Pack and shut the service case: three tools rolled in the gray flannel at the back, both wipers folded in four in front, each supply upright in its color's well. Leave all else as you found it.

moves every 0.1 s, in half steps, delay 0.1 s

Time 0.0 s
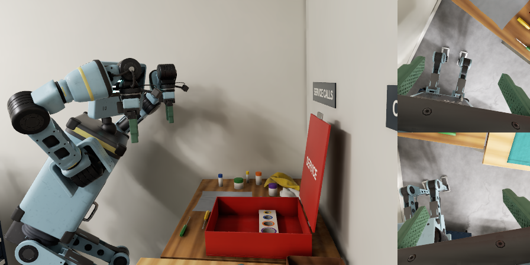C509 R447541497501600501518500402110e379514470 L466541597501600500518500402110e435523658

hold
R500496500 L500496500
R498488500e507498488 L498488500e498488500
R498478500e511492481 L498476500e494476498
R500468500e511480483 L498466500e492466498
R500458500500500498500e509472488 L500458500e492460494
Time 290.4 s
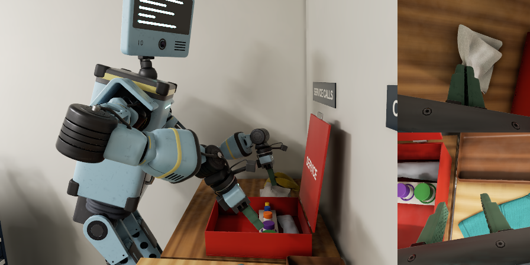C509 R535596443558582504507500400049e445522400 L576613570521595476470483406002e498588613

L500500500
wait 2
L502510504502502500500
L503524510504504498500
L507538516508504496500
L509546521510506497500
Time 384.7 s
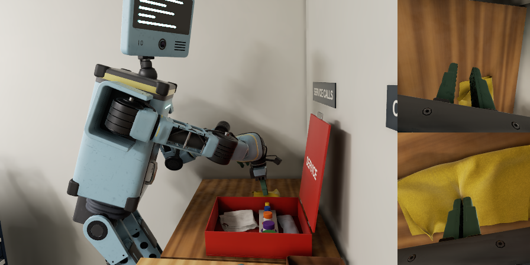C509 R566627570517599497476501403002e516557510 L554605625550586506580457459020e463596646

R500526500500500500510
R500520500500500500505
R500514500500500498509
R500508500
R500506500500500500500
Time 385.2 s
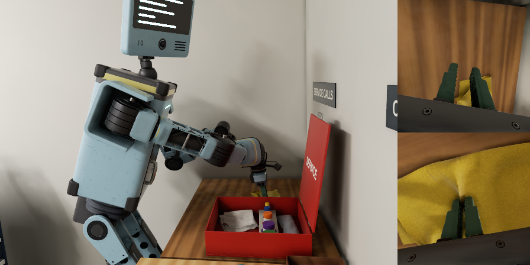C509 R566632571517598497476501403007e514559512 L554605625550586506580457459020e463596646

hold
hold
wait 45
R500502500500500500510
hold
hold
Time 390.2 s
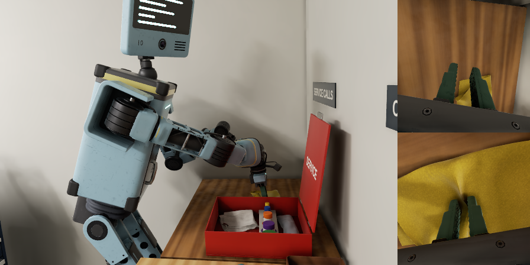C509 R566633571517598496476501403017e513559512 L554605625550587506580457459020e463596646

hold
R500502498500500500509
hold
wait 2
R500498498
R500488498
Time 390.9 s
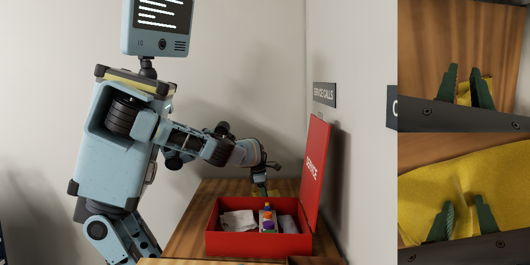C509 R566633571517598497476501403032e513559512 L554605625550587506580457459020e463596646

R498478500500500500512
R490466501
R484456503500500500521
R478446505
R476446505500500500512e515480477
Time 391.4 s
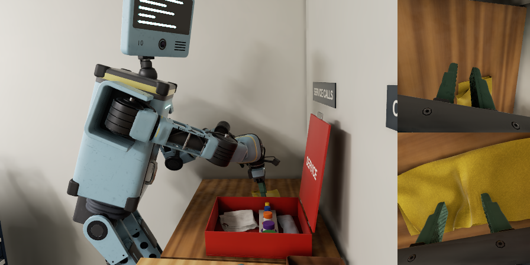C509 R564626571517598497476501403058e516557508 L554605625550586506580457459020e463596646

R480456503
R486472501
R492486502
hold
hold
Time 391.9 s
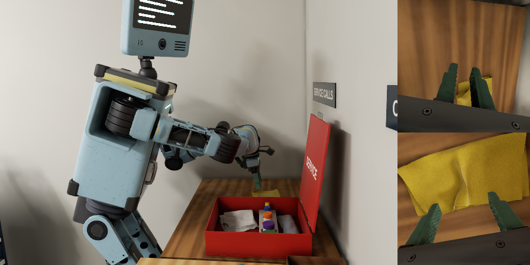C509 R560615572518598497476501403070e518554504 L554605625550587506580457459020e463596645

R504510498
R508522496
R514538495500498500500
R520546493
R520548493500498500500
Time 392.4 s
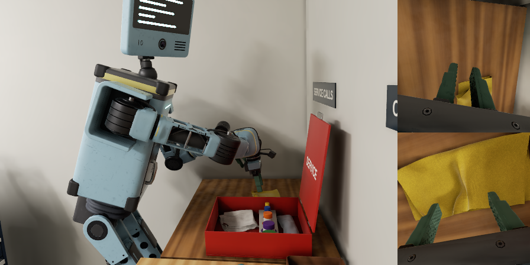C509 R562620571517598497476501403070e517556505 L554605625550587506580457459020e463596645

R516544495
R510536497
R504530498
R502524500
R502518500
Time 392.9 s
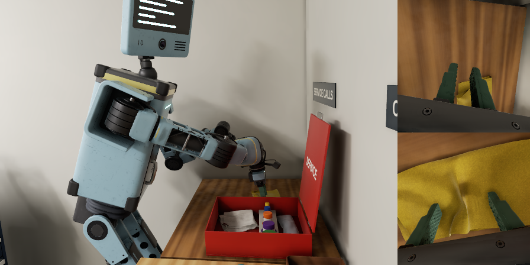C509 R565631570517598497477501403070e514559509 L554605625550587506580457459020e463596645

R502512500
R500510500
hold
hold
R500510500502500500490
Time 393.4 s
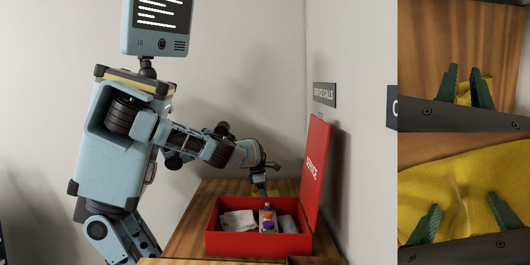C509 R565633570517598496477500403070e514560511 L553605625550586506580457459020e463596645

R500510500502500500490
R502510502502500500490
R502510502504500500492
hold
hold
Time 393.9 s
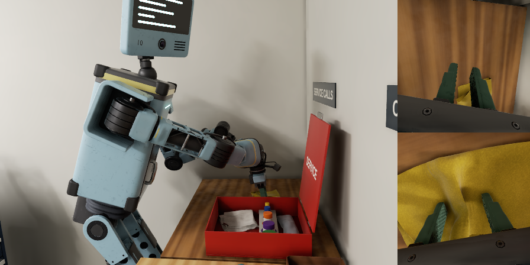C509 R565633570517598496477500403053e513559511 L553605625550587506580457459020e463596645

R500510500502500500490
R500510500502500500490
R500508502502500500490
R500508502502500500490
R500508502502500500490
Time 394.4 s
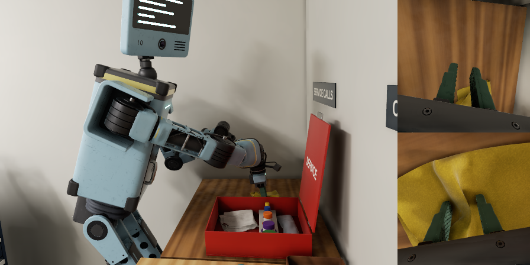C509 R566633570517598496477500403034e514560511 L553605624550586506580457459020e463596645

R500508502502500498490
R498508502502500498490
R498508500502500500490
hold
hold
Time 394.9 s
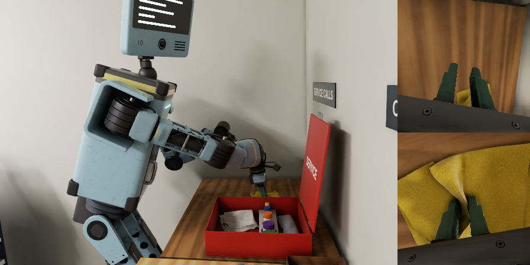C509 R565633570518598496477500403015e514560510 L554605624550586506580457459020e463596645

R500508500500500500492
R500508500500500500492
hold
hold
hold
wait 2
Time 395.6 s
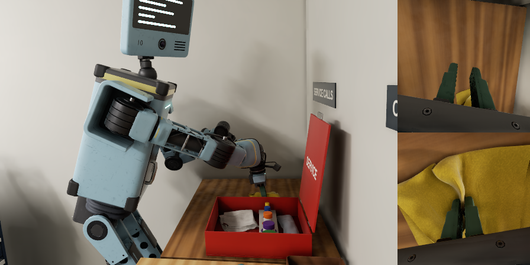C509 R566633570518598497478501403006e514560510 L554605625550586506580457459020e463596645

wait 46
R498504500
R498500500
R500494498
R500484498500500500495
R498476500e511486489
R498472500
R498468500
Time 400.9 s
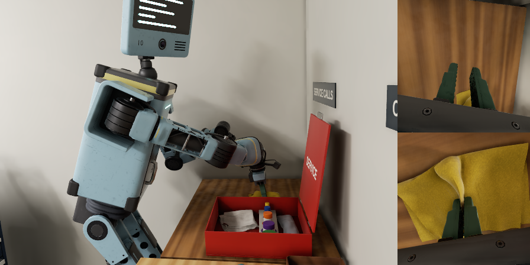C509 R565630570518598497478501403004e515558509 L554605625550586506580457459020e463596645

R498466500
R498468500
R498476500
R498486500
hold
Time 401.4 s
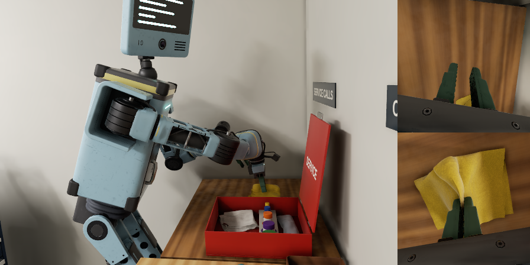C509 R565621570518598497478501403004e517555506 L554605625550586506580457459020e463596646

R500498500
hold
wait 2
R500494500
R498484500
R496468500
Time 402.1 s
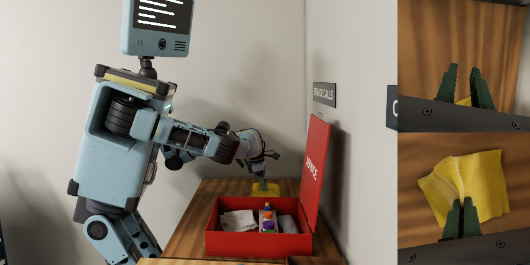C509 R565620570517598497478501403004e518555506 L554605625550587506580457459020e463596646

R496456498
R496450498
R494448498e513474489
R490446495e513472487
R486446493e511476483
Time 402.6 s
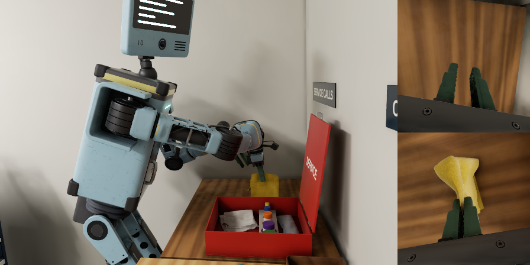C509 R564608570518598497478501403004e520550502 L554605625550586506580457459020e463596646

R477446487e511482475
R467444482
R461442478
R457442476500498502500
R457446474
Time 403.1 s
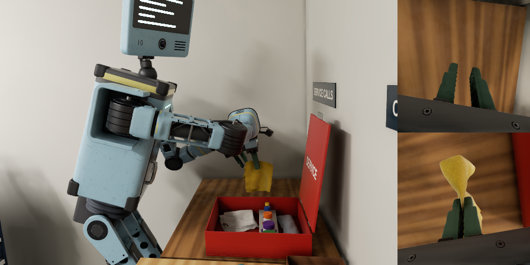C509 R557593566518598497478501403004e523545495 L554605625550587506580457459020e463596645

R456452467e508482464
R454464457498498502500e511470451
R451476443e510458436
R450488433e504464426
R450492429e498478426
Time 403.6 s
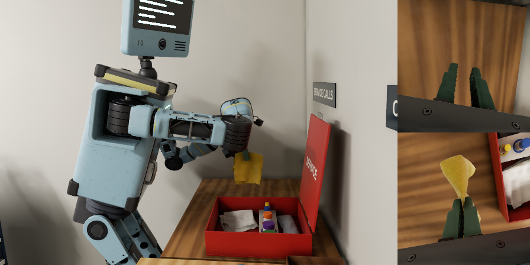C509 R545581556518598497479500402004e526539482 L554605625550587506580457459020e463596645

R450498427500498502500e494476426
R454498427e490474425
R462498428
R470504426
R478506427
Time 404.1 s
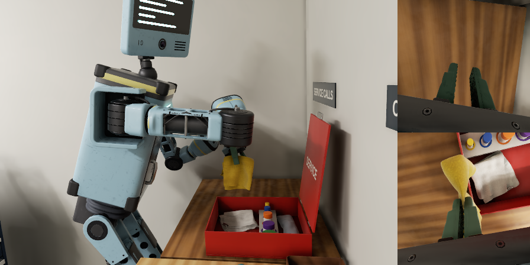C509 R533580537518598497480501402004e524533462 L554605625550586506580457459020e463596646

R482508427
R484510429
R486512431
R487516441
R489524451e468502454
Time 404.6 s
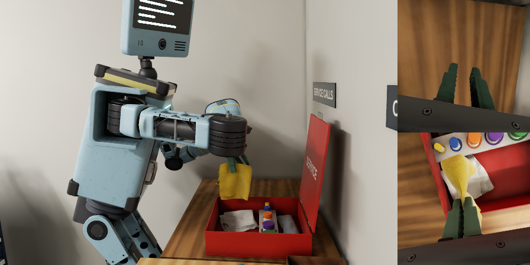C509 R528582517518598497480501402004e515535442 L554605625550586506580457459020e463596646

R492530462
R494532466
R494532470
R494530472
R495522478
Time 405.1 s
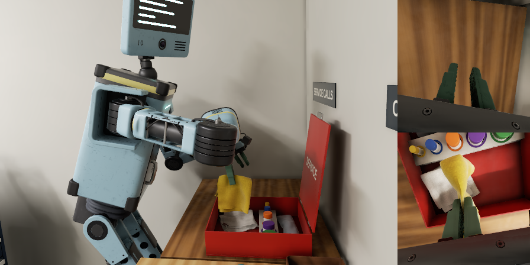C509 R526590506517598497480500402004e507537431 L554605625550587506580457459020e463596646

R497514486
R498506494
hold
R500500500
hold
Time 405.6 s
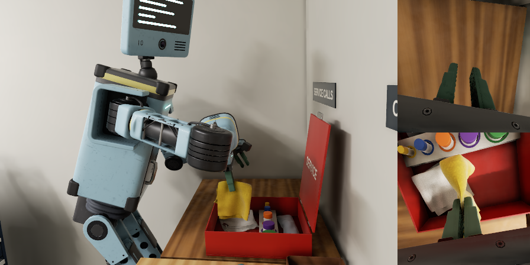C509 R525593503517598497480500402004e504539428 L554605625550587506580457459020e463596646

hold
hold
hold
hold
hold
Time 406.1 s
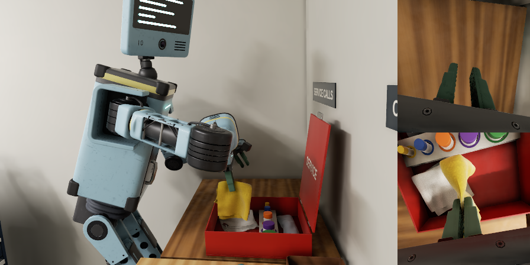C509 R525593503517598497480500402004e504539428 L554605625550587506580457459020e463596646

hold
hold
hold
R502506500
R504514500
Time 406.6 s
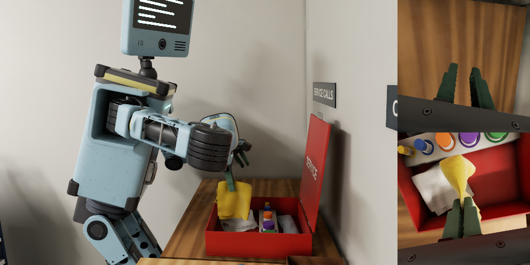C509 R525593503518598497480500402004e504539428 L554605625550587506580457459020e463596645

R506528502
R508538502
R506544498
R504542494
R501538486
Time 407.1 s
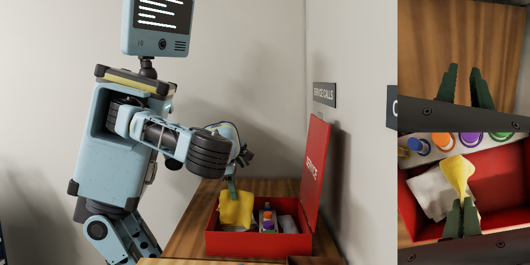C509 R526602502517598497480500402004e504543429 L554605625550587506580457459020e463596645

R497532476
R494528468
R492526462e470494470
R492526458
R492524458
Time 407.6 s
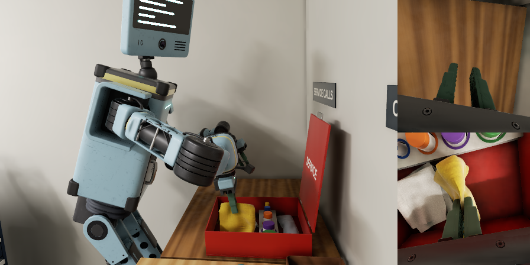C509 R525611494518598496480500402004e497545424 L554605625550586506580457459020e463596645

R490528459500500502500
R492528462
R494530464502500502500
R494528468
R495520478500500502500
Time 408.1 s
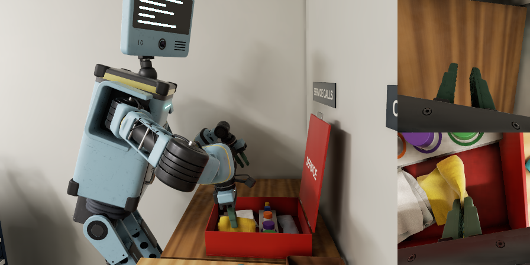C509 R523618484516599497480500402004e488545416 L554605625550587506580457459020e463596646

R497512486
R500506494
R500502498
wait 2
R500502498
R498508494
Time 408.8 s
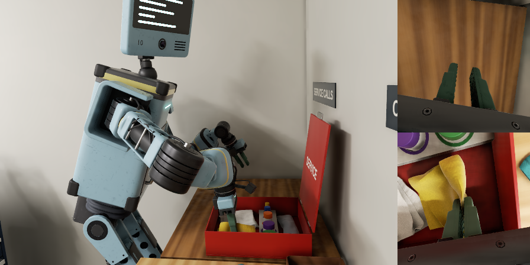C509 R523621481516599497480500402004e485545415 L554605625550587506580457459020e463596645

R497514488502500502500
R497518484
R497522484500500502500
R499522488500500502500
R498520494502500504500
